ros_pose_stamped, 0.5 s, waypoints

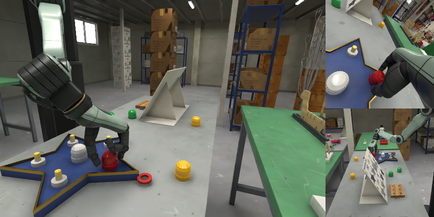R 665 77 55, 1 0 -100, -8 100 0, 29, tips 20 23 149, 20 90 150, 8 52 89, -14 49 80. Base. Camera 1118 -29 330, -82 50 -28, 52 86 3
pose: {position: {x: 0.6655, y: 0.0774, z: 0.0550}, orientation: {x: -0.041, y: 0.999, z: -0.002, w: 0.003}}
gripper: {position: 0.0294}
thumb: {thumb_x: 0.0197, thumb_y: 0.0227, thumb_z: 0.1489}
index: {index_x: 0.0199, index_y: 0.0899, index_z: 0.1503}
middle: {middle_x: 0.0079, middle_y: 0.0525, middle_z: 0.0894}
ring: {ring_x: -0.0136, ring_y: 0.0486, ring_z: 0.0796}
base: {forward: 0.0000, left: 0.0000, turn_left: 0.000}

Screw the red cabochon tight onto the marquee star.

pose: {position: {x: 0.6649, y: 0.0786, z: 0.0572}, orientation: {x: -0.190, y: 0.982, z: 0.001, w: -0.002}}
gripper: {position: 0.0095}
thumb: {thumb_x: 0.0199, thumb_y: 0.0294, thumb_z: 0.1481}
index: {index_x: 0.0199, index_y: 0.0818, index_z: 0.1495}
middle: {middle_x: 0.0079, middle_y: 0.0525, middle_z: 0.0896}
ring: {ring_x: -0.0134, ring_y: 0.0480, ring_z: 0.0792}
